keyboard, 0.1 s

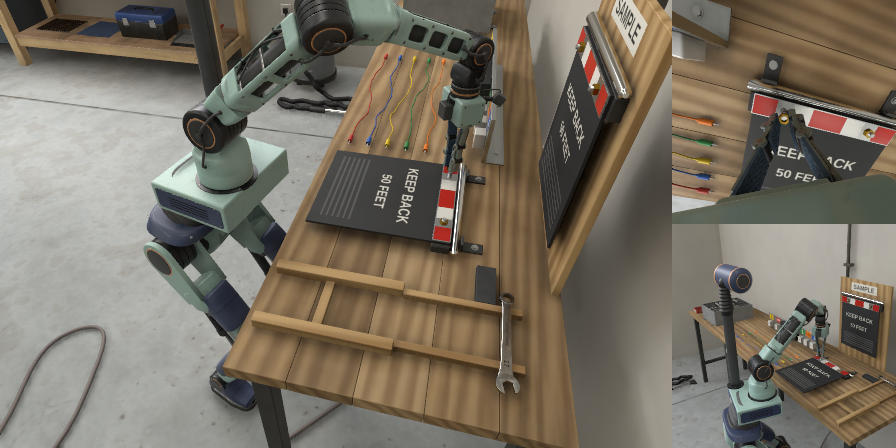R 280 673 964, 0 100 -1, 27 -1 -96, 16. Base. Camera 750, -1 67 74, 100 1 0

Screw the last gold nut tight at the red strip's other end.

> x7
